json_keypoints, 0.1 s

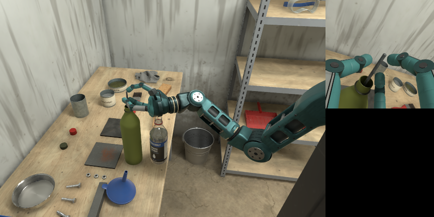R 232 593 341, 25 97 0, 97 -25 0, 30, tips 0 -23 153, 20 11 152, -20 12 152. Camera -454 365 820, 79 12 -60, 15 -99 0
{"arm": {"points": [201.6, 476.9, 340.7, 208.1, 599.2, 340.6, 256.1, 586.6, 340.6], "thumb": [0.0, -23.0, 152.6], "index": [19.8, 11.4, 152.3], "middle": [-20.3, 11.7, 152.2]}}

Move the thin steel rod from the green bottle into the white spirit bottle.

{"arm": {"points": [201.7, 476.5, 340.6, 212.6, 597.7, 340.4, 251.8, 587.4, 340.4], "thumb": [0.0, -17.9, 152.5], "index": [15.7, 9.4, 152.2], "middle": [-17.0, 9.6, 152.9]}}
